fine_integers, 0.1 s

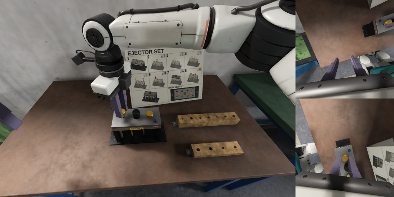R 426 93 170, 0 0 -100, 95 -32 0, 26. L 318 356 259, 0 0 -100, -10 -100 0, 50. Base. Camera 151 0 507, 71 0 -71, 0 -100 0
42577,9333,17031,-25497,-18332,-7,2565,31757,35586,25884,-31375,1525,10,5024,0,0,0

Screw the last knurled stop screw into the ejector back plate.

42577,9333,15831,-25411,-18445,-7,1555,31767,35585,25877,-31375,1518,28,5076,-14,2,5
